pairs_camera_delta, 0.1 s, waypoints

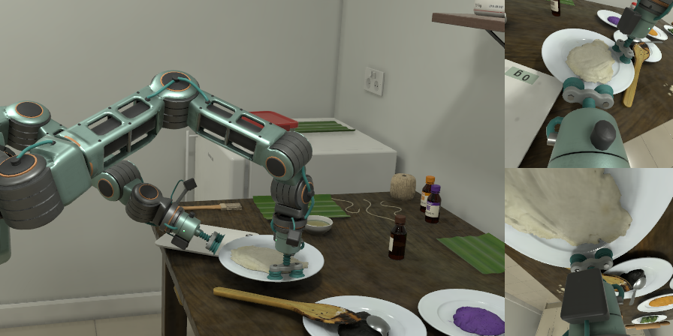R 68 222 1406, -5 95 30, 96 -4 29, 0. L -72 169 1500, 87 49 0, -15 27 -95, 40. Camera 641, 4 -96 -27

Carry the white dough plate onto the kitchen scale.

R: position x=+0 y=-2 z=-1 rotation rx=+1.4 ry=+0.4 rz=+0.3 | L: position x=-1 y=+0 z=+0 rotation rx=+0.1 ry=-0.1 rz=+0.6
